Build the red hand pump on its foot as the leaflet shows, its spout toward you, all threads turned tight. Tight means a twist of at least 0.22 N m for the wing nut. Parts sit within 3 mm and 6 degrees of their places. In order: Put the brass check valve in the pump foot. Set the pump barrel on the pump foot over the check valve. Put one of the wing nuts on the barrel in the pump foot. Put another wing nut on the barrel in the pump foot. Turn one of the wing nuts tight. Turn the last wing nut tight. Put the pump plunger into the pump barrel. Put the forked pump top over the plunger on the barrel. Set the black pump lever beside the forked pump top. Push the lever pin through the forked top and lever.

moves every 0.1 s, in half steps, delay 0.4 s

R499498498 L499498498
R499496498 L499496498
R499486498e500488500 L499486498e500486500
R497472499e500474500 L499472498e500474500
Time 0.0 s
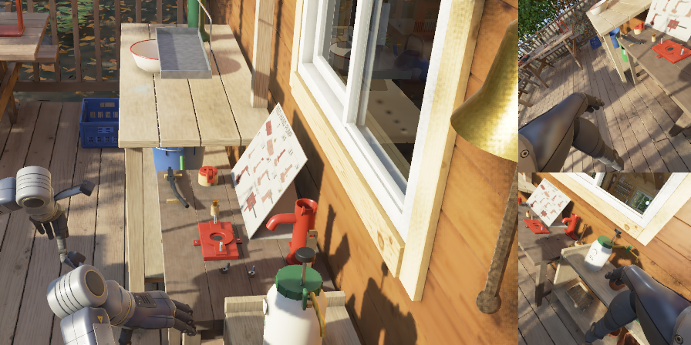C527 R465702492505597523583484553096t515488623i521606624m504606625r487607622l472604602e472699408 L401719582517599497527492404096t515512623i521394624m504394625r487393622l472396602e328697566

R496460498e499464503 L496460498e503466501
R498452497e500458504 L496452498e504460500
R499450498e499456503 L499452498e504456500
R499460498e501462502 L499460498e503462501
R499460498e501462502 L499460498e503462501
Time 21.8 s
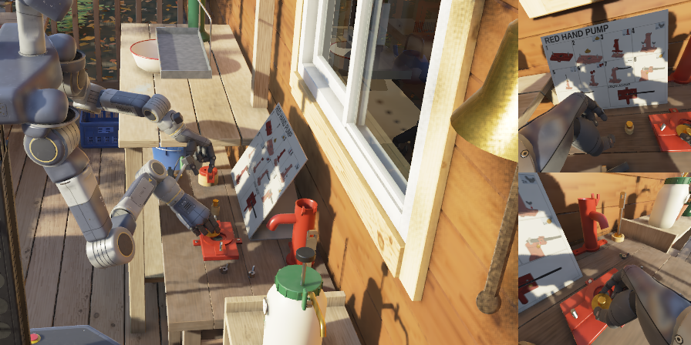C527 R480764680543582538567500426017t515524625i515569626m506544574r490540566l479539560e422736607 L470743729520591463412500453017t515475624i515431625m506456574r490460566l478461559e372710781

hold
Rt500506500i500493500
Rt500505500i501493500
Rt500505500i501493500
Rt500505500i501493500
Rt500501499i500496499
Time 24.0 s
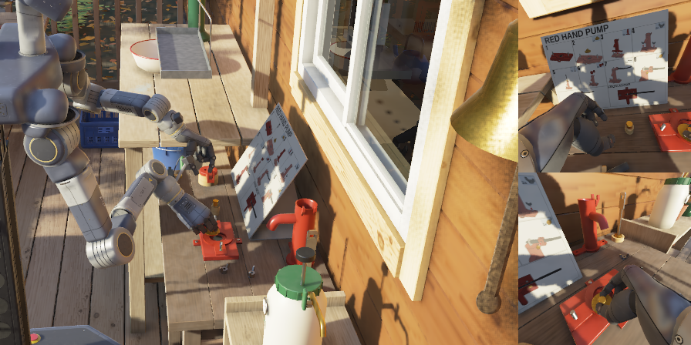C527 R481763679543582538567500426003t515533624i516558626m506544565r490541557l479540552e422736606 L470743729520591462412500453017t515475624i515431625m506456574r490460566l478461559e372710781

Rr500502499l500501499
hold
hold
R501506497
R502516496
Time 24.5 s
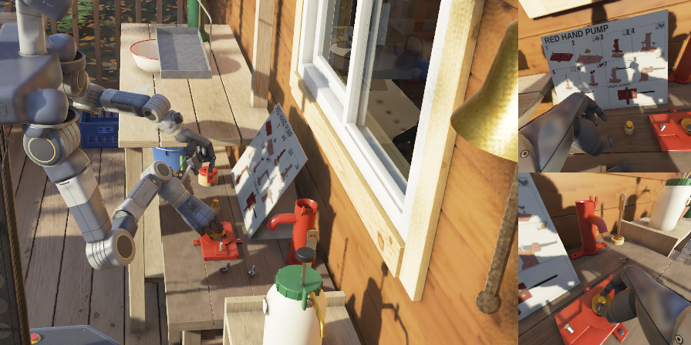C527 R484762676543582538567500426004t515533624i516558626m506545563r490543556l478542551e422735604 L470743729520591463412500453017t515475624i515431625m506456574r490460566l478461559e372710781

R501518497
R499514498
R499508498
hold
hold
Rt501510497i502490497
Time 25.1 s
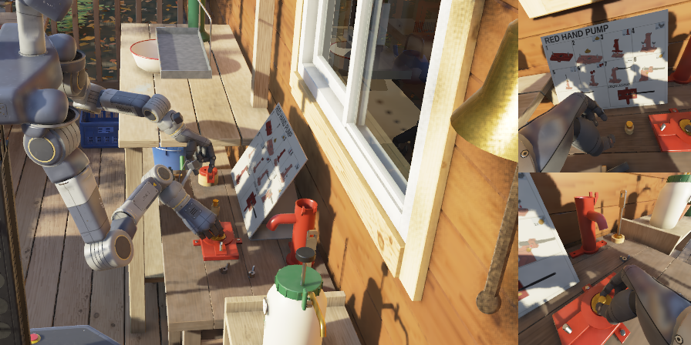C527 R485765676543582538567500425004t515533624i516558626m506545563r490543556l478542550e421736604 L470743729520591463412500453017t515475624i515431625m506456574r490460566l478461559e372710781

Rt500503499i500497499
Rt500499500i500501500
Rt500498500i499502500
Rt500497500i499503500
Rt500496500i499504500
Rt500490500i499511500m500498503r500498504l500498504
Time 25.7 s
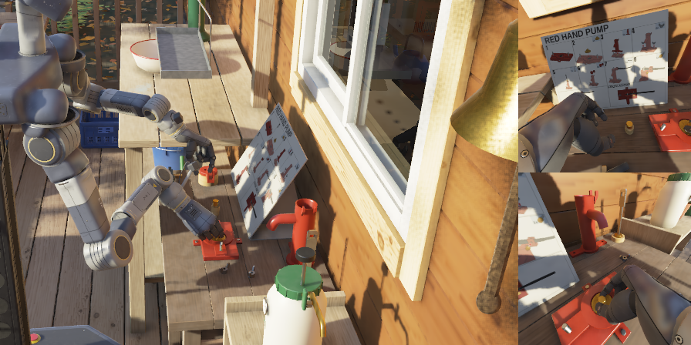C527 R485766676543582538567500425004t515533624i516558626m506545563r490543556l478542550e421736604 L470743729520591463412500453017t515475624i515431625m506456574r490460566l478461559e372710781

Rt500493500m500499503r500499503l500499503
Rm500499507r500498507l501498506
Rr500499504l501499502
Ri500502500r500500504l501498503
Rm500500502r500500502l501499503
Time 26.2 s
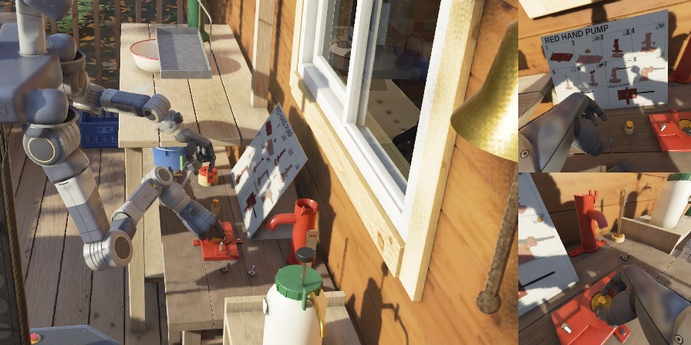C527 R485766676543582538567500425015t515525624i515567626m506544564r490542558l478541552e421736604 L470743729520591463412500453017t515475624i515431625m506456574r490460566l478461559e372710781

R499496498m500500502r500500502
R499478498t500499500i500502499m500500502r500500502
R501462494502496503500i500501500m500500502r500500502l500500501e515492493
R509462485505486511500m500500502r500499501
R518468472508478516500m500500502r500499501l500501501
R522478467509472518500i500499500
